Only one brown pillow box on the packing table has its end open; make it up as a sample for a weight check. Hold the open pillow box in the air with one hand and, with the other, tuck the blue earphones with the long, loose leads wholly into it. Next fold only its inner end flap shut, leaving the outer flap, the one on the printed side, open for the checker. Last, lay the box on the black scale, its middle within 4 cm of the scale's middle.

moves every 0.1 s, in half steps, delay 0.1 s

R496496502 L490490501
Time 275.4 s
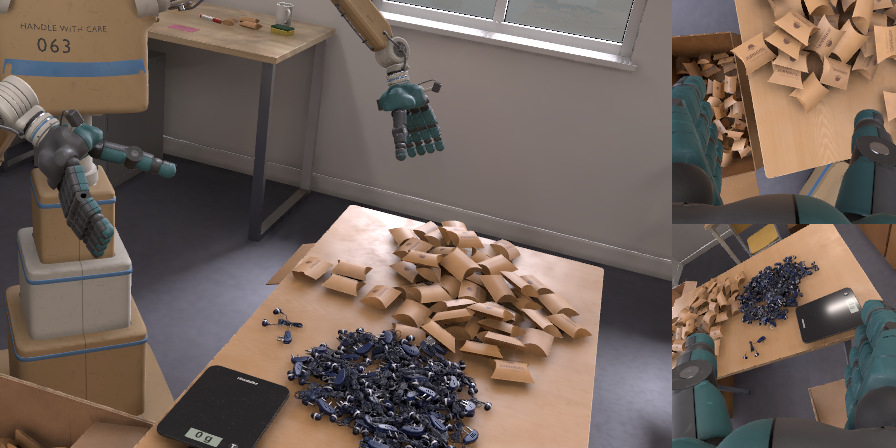C525 R428652571584551481456541420157t500404681i543593684m514593684r486593684l457593684e330663639 L575681763533588465453482413156t500597680i543407683m514407683r486407683l457407683e488571782

hold
L488490499498498500500
L488492497498494500500
L488494497498492500500
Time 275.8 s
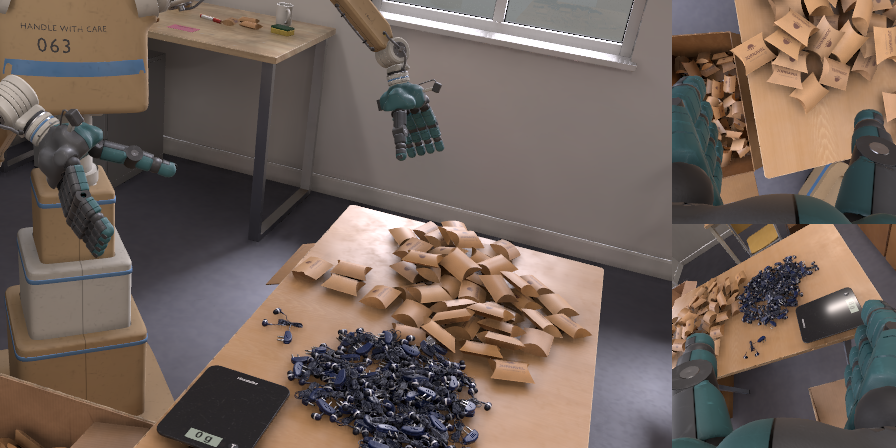C525 R428652571583551481456541420157t500404681i543593684m514593684r486593684l457593684e330663639 L575682763533587464454481413156t500597680i543407683m514407683r486407683l457407683e488571782

L487496495496488502500
L487496495494484505500
L487498493490480505500
L487500489490478505500
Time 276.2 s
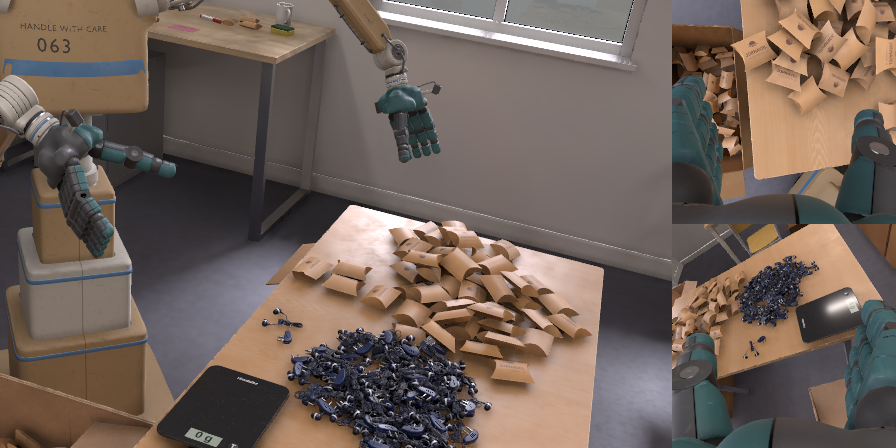C525 R428652571583551481456541420157t500404681i543593684m514593684r486593684l457593684e330663639 L575683761534587465464477409156t500597680i543407683m514407683r486407683l457407683e488571782

L485502487488476505500
L485502485489472507500
L485502485487468507500
L484504483485466507500
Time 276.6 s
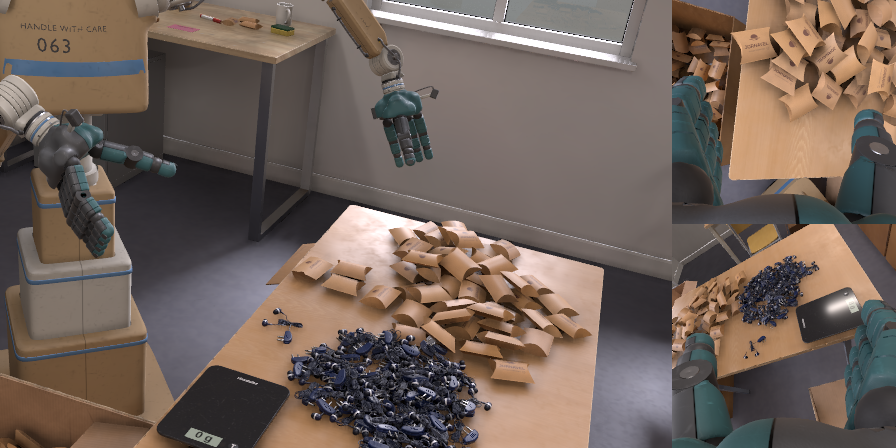C525 R428652571583551481456541420157t500404681i543593684m514593684r486593684l457593684e330663639 L574686758537586465485468407156t500597680i543407683m514407683r486407683l457407683e488572783

L484506483483464510500
L484504481481462510500
L482504478479458510500
L480504476479456510500
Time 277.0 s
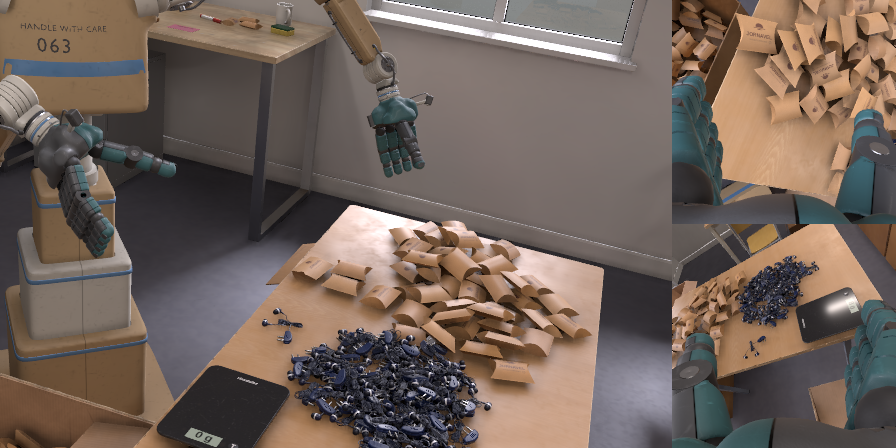C525 R428652571583551481456541420157t500404681i543593684m514593684r486593684l457593684e330663639 L573689754541584464514455412156t500597680i543407683m514407683r486407683l457407683e487574785

L479504474477454512500
L477504472475454512500
L477502472471452513500
L477500470469450515500
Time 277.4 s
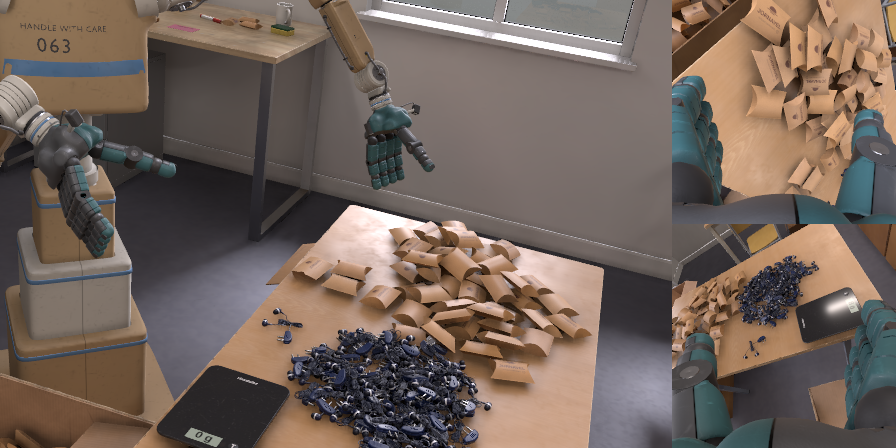C525 R428652571583552481456541420157t500404681i543593684m514593684r486593684l457593684e331663639 L570693746546581464551442436156t500597680i543407683m514407683r486407683l457407683e486576788

L475500468469448515500
L473498466469448515500
L473498468467448515500
L471496469463448516500
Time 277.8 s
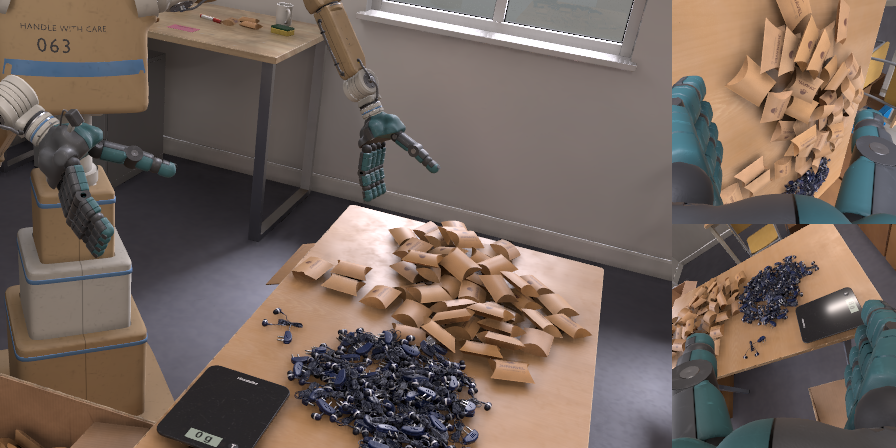C525 R428652571583552481456541420157t500404681i543593684m514593684r486593684l457593684e331663639 L567695738551578465576440477156t500597680i543407683m514407683r486407683l457407683e486580790

L469494469463446516500e498508504
L465492471463446518500e504500496
R496500498 L463492469460442520500e502502496
L463490471460444520500
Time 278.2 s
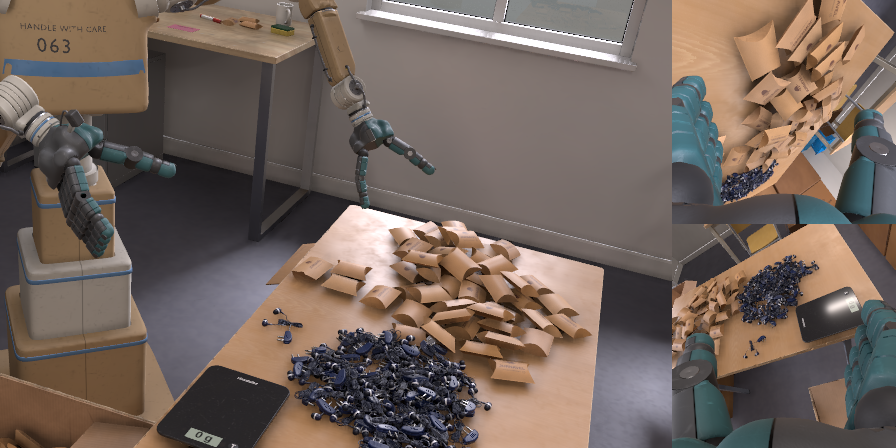C525 R428652571583551480456541420157t500404681i543593684m514593684r486593684l457593684e331663639 L562696732555576465583448520156t500597680i543407683m514407683r486407683l457407683e485582791

L464492477460446520500
L464492479460446518500
L462492481461446518500
L462490481462448520500
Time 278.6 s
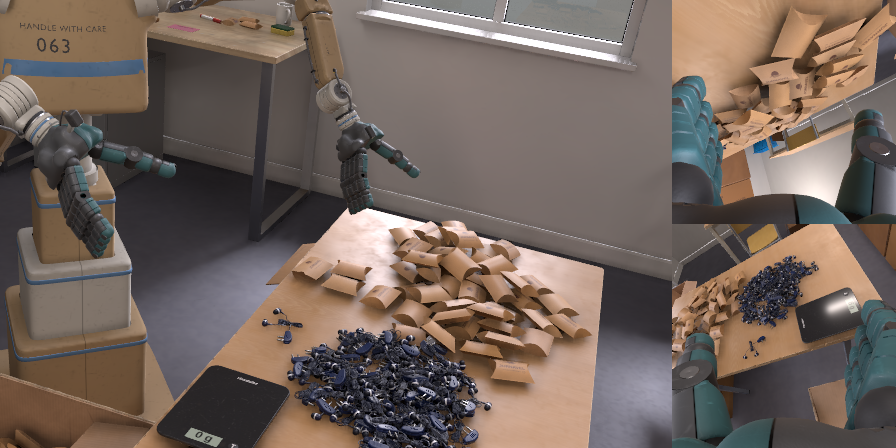C525 R428652571583551481456541420157t500404681i543593684m514593684r486593684l457593684e331663639 L554696725560573468567476570156t500597680i543407683m514407683r486407683l457407683e484585792

L462488479460450518500
L464488479459450516500
L464486483459450516500
L464486485461452516500
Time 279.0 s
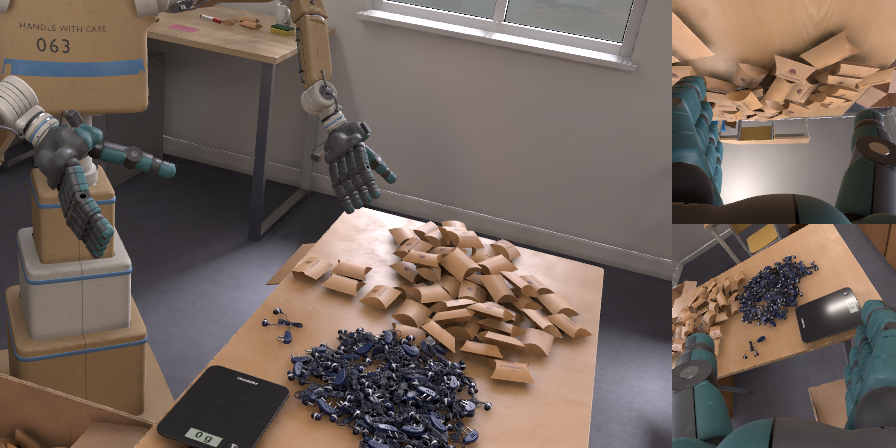C525 R428652571583552481456541420157t500404681i543593684m514593684r486593684l457593684e331663639 L547695720563571469535509593156t500597680i543407683m514407683r486407683l457407683e484587793

L464484485461454516500
L464484485461456516500
L466482485463456514500
L469482487463458514500
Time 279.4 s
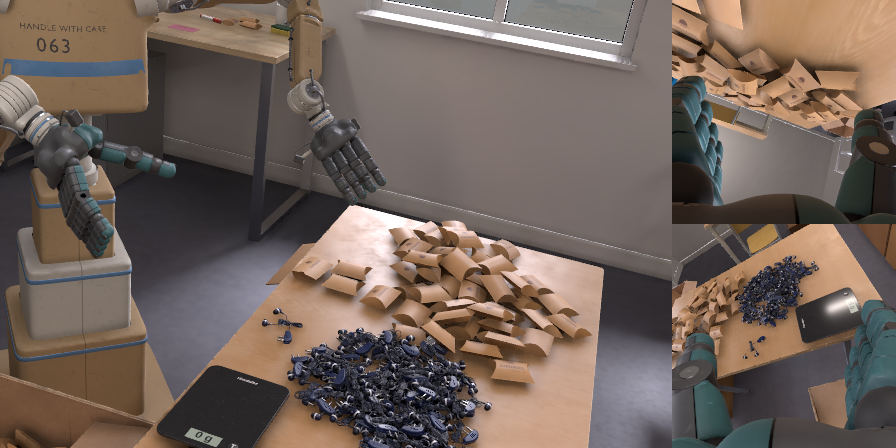C525 R428652571583551481456541420157t500404681i543593684m514593684r486593684l457593684e331663639 L541693717565571471504535594156t500597680i543407683m514407683r486407683l457407683e483588793

L469482489465460511500
L469482491467462511500
L471482491467464511500
L473482492469466509500
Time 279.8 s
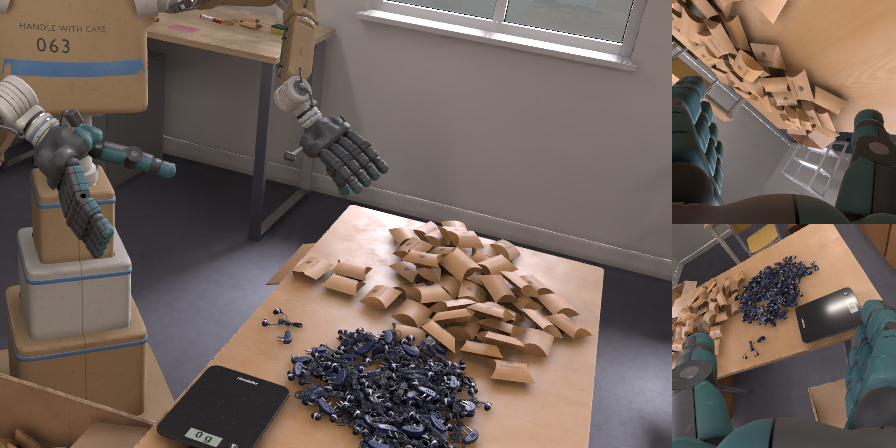C525 R428652571583551481456541420157t500404681i543593684m514593684r486593684l457593684e331663639 L535690714567569473472557577156t500597680i543407683m514407683r486407683l457407683e483590794

L475482492473468509500
L475482494475472508500
L478482496474474506500
L480484498476476506500
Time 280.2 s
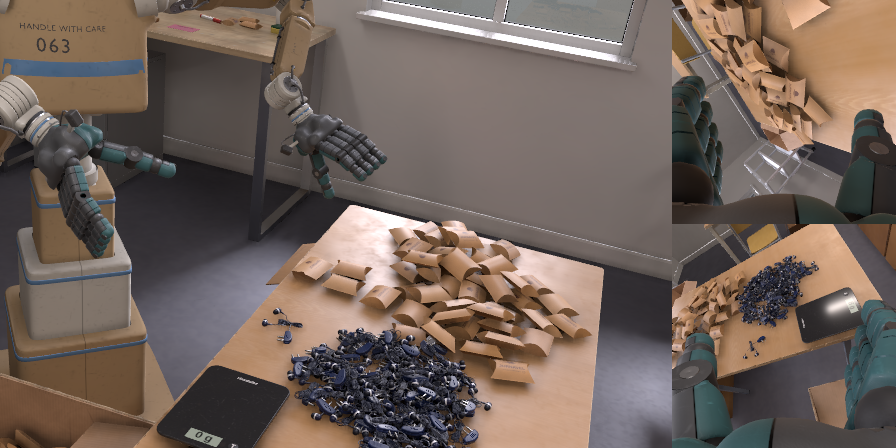C525 R428652571583551481456541420157t500404681i543593684m514593684r486593684l457593684e331663639 L530687712568568475452569555156t500597680i543407683m514407683r486407683l457407683e483592795

L480486498478478506500
L482486498482480504500
L484486498484482503500
L488486499486486503500
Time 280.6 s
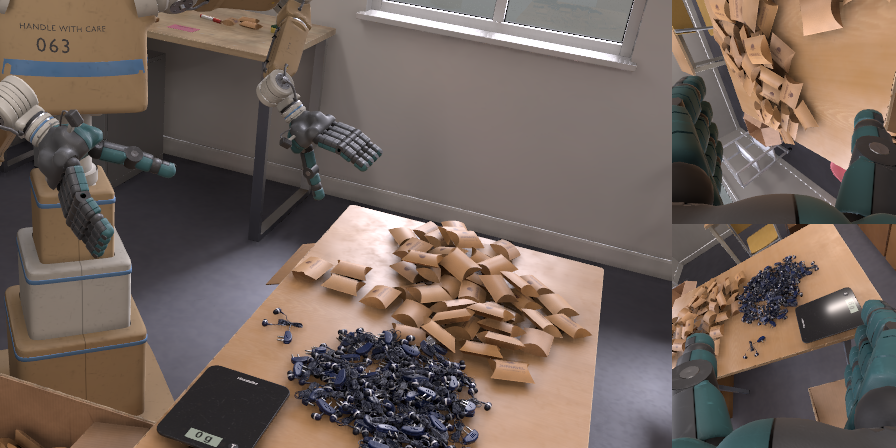C525 R428652571583551481456541420157t500404681i543593684m514593684r486593684l457593684e331663639 L526685711570567476441573534156t500597680i543407683m514407683r486407683l457407683e482594796

L490488499488490503500
L492490501490492503500
L492492503494492501500
L494494503498496500500
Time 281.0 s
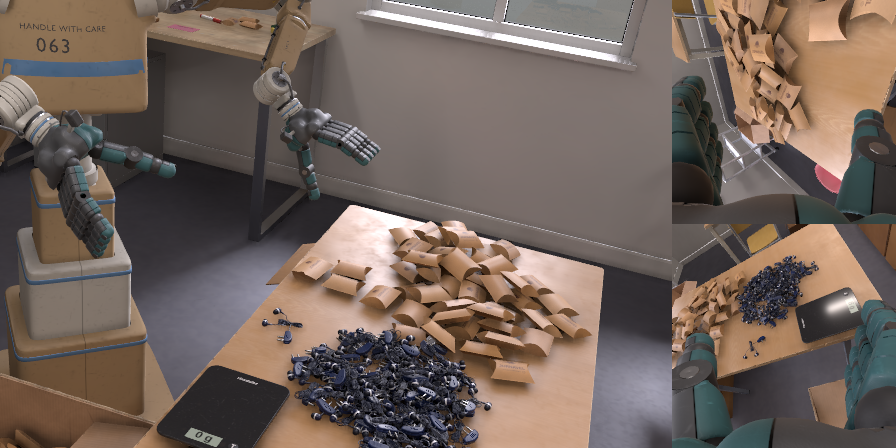C525 R428652571583551481456541420157t500404681i543593684m514593684r486593684l457593684e331663639 L524683710570567476437574523156t500597680i543407683m514407683r486407683l457407683e482593795

hold
L498496502500500500500
hold
hold
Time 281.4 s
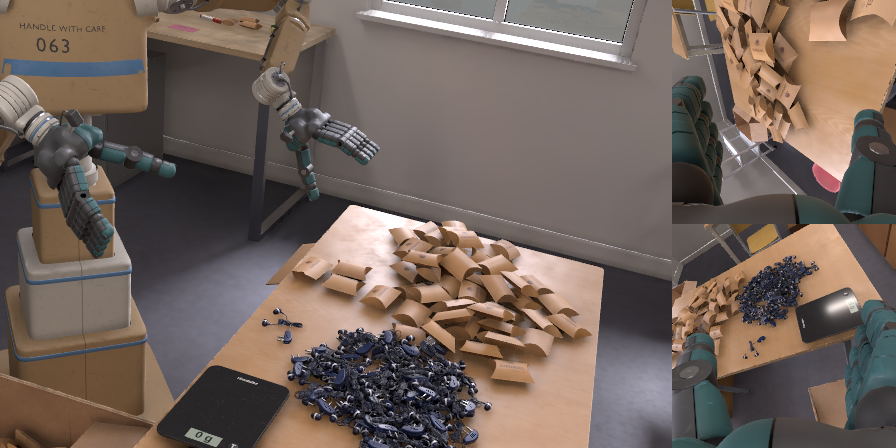C525 R428652571583551481456541420157t500404681i543593684m514593684r486593684l457593684e331663639 L524684710570567477437574522156t500597680i543407683m514407683r486407683l457407683e482595796

hold
hold
L496494502
L494490503
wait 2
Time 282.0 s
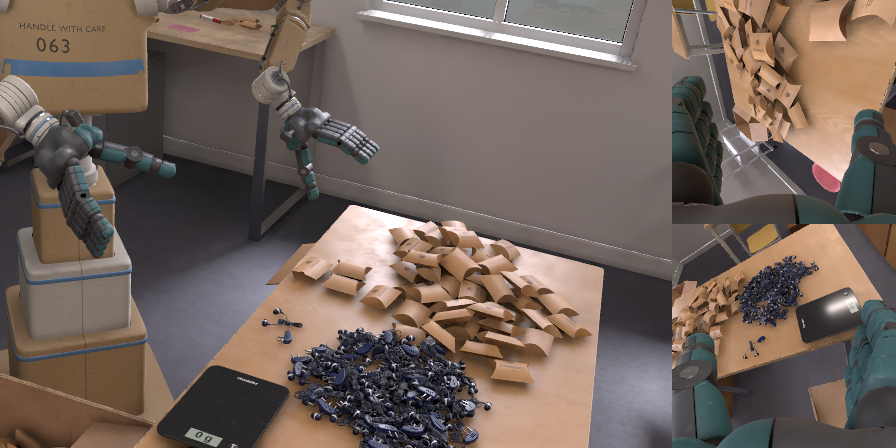C525 R428652571583551481456541420157t500404681i543593684m514593684r486593684l457593684e331663639 L524683711570567477437574522156t500597680i543407683m514407683r486407683l457407683e482593795

hold
R496504500505498489500t500503500i500496500m500496500r500496500l500496500 L485504491498502498500t500496500i500504500m500504500r500504500l500504500
R494512497510496481500t500509500i500491500m500491500r500491500l500491500 L474516480498506496500t500490500i500510500m500510500r500510500l500510500
R489518495512494479500t500511500i500488500m500488500r500488500l500488500 L467522475497506494500t500488500i500512500m500512500r500512500l500512500
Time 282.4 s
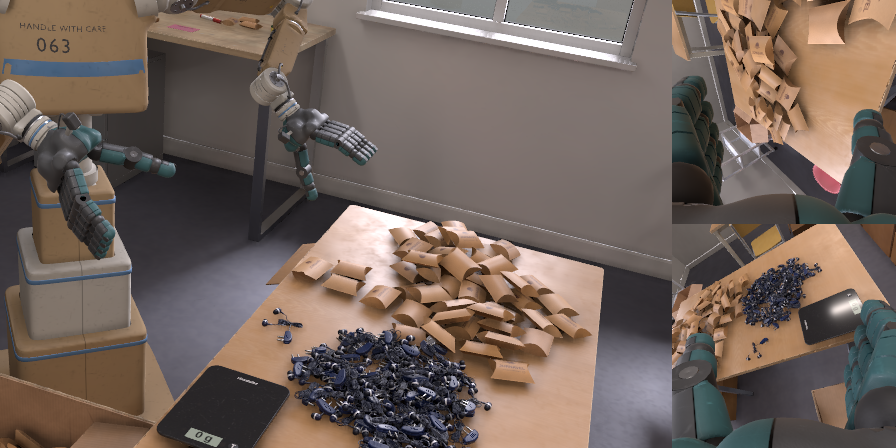C525 R428653570586548483459546421157t500405681i543591684m514591684r486591684l457591684e329663639 L522684709571566475437575522156t500595681i543409684m514409684r486409684l457409684e480598797

R491514495510494477500t500510499i500489499m500489499r500489499l500489499 L467520473495506492500t500489500i500511500m500511500r500511500l500511500
R493518493512494475500t500510499i500489500m500489500r500489500l500489500 L465524469495508492500t500490499i500511500m500511500r500511500l500511500
R493522493515494470500t500510499i500489500m500489500r500489500l500489500 L458530464495510492500t500490499i500511500m500511500r500511500l500511500
R493526491517494468500t500510499i500488500m500488500r500488500l500488500 L454534458495510492500t500490500i500511500m500511500r500511500l500511500
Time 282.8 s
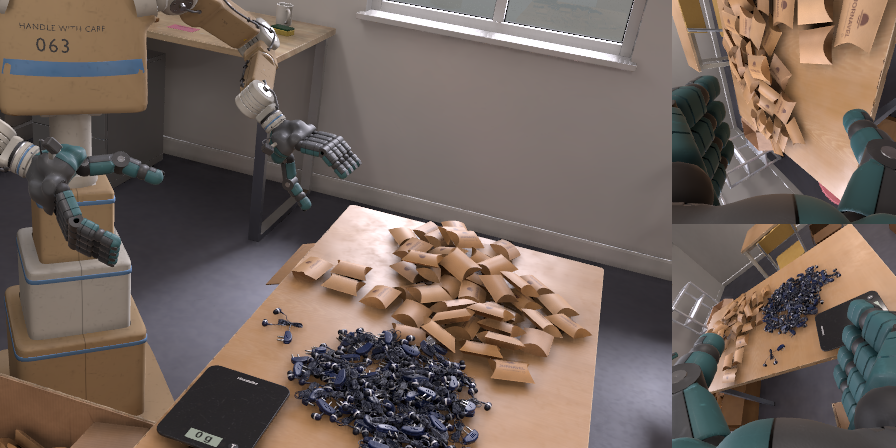C525 R427657569594533491472559424133t500418681i543577684m514577684r486577684l457577684e322665639 L515690702572562470443578524132t500582681i543423684m514423684r486423684l457423684e460630803

R491530491519492466500t500511500i500489500m500489500r500489500l500489500 L450538457495510492500t500489500i500504500m500504500r500504500l500504500
R491530491521490462500t500511500i500489500m500489500r500489500l500489500 L445542453495512490500t500496500i500504500m500504500r500504500l500504500
R491530489521492462500t500511500i500489500m500489500r500489500l500489500 L447542451495512490500t500496500i500503500m500503500r500503500l500503500
R493516493512496475500t500511500i500489500m500489500r500489500l500489500 L465526469t500500499i500499500m500499500r500499500l500499500
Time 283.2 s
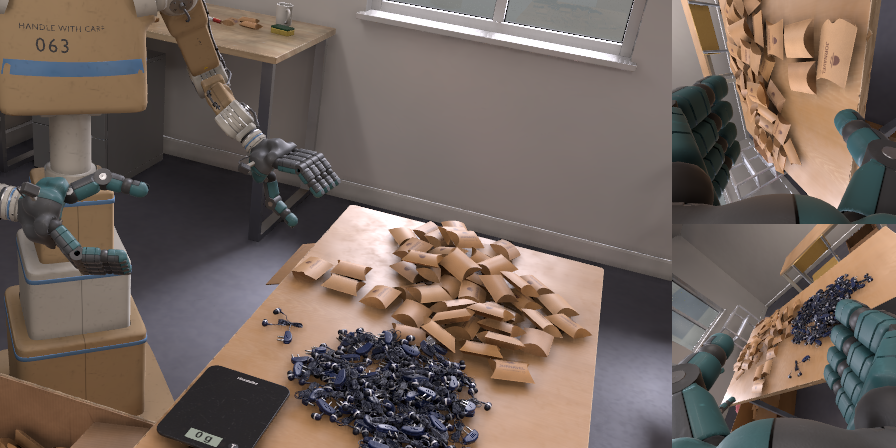C525 R426664567600507501496574433109t500429681i543563684m514563684r486563684l457563684e317665638 L504699692574556462451583526116t500573681i543431684m514431684r486431684l457431684e429657795

Rt500511500i500489500m500489500r500489500l500489500 Lt500495500i500501500m500501500r500501500l500501500
Rt500511500i500488500m500488500r500488500l500488500 Lt500499500i500502500m500502500r500502500l500502500
Rt500511500i500488500m500488500r500488500l500488500 L498498504498502500500t500496501i500502500m500502500r500502500l500502500
Rt500511500i500488500m500488500r500488500l500488500 Lt500487501i500505500m500505500r500505500l500505500
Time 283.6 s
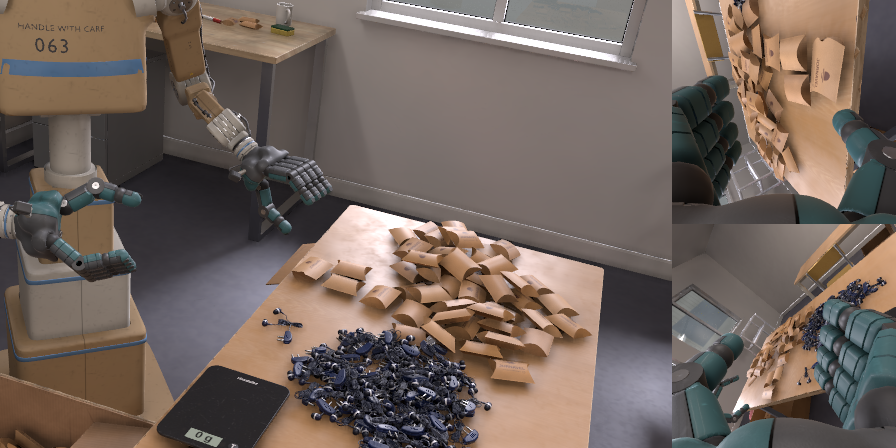C525 R426665566600500503502576435084t500440681i543550684m514550684r486550684l457550684e318664637 L502701689574554460452584526112t500571681i543432684m514432684r486432684l457432684e419662790

Rt500511500i500488500m500488500r500488500l500488500 Lt500498500i500500499m500500499r500500499l500500499
Rt500512500i500495500m500495500r500495500l500495500 Lt500493500i500503500m500503500r500503500l500503500
R496496500t500512500i500495500m500495500r500495500l500495500 Lt500505499i500499500m500499500r500499500l500499500
Rt500502499 L498498502
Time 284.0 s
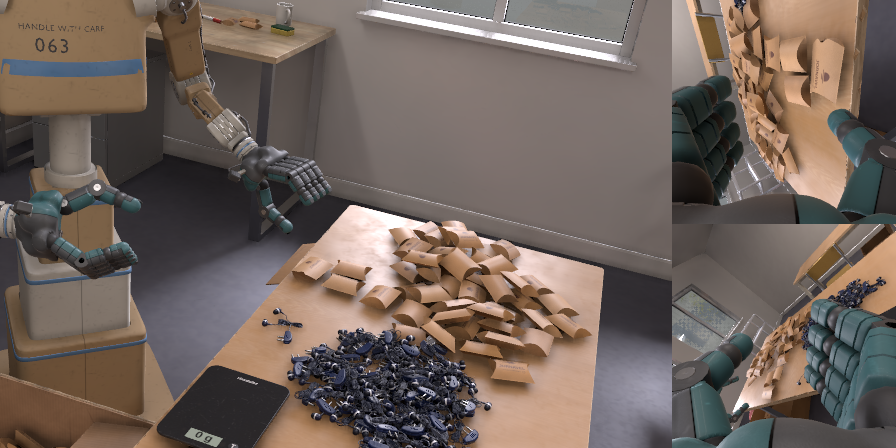C525 R426665566600500503502576435060t500453681i543539684m514539684r486539684l457539684e318664637 L501701689574554459453584526104t500565681i543435684m514435684r486435684l457435684e418662791

R494492503t500508499i500494499m500494499r500494499l500494499 L500498502
Rt500504500i500499500m500499500r500499500l500499500
Rt500505500
Rt500504500i500499500m500499500r500499500l500499500 Lt500501500
